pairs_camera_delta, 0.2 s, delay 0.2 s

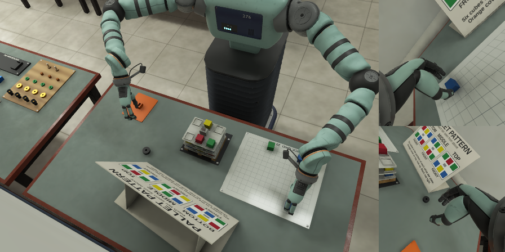R -210 -56 1103, 25 55 80, -12 83 -54, 38, tips 12 13 105, 18 64 105, 3 64 105. L 336 253 950, 11 55 83, 43 -77 46, 38, tips 13 -14 104, 18 -65 106, 4 -65 105. Base. Camera 1008, -11 -55 -83

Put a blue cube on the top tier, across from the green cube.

R: position x=+0 y=+0 z=+0 grip=+1 thumb thumb_x=+0 thumb_y=+0 thumb_z=+0 index index_x=+0 index_y=+0 index_z=+0 | L: position x=+2 y=+11 z=+14 grip=-20 thumb thumb_x=+1 thumb_y=-12 thumb_z=-1 index index_x=-1 index_y=+8 index_z=-1 middle middle_x=+0 middle_y=+5 middle_z=-1 | base forward=+0 left=+0 turn_left=+0.0
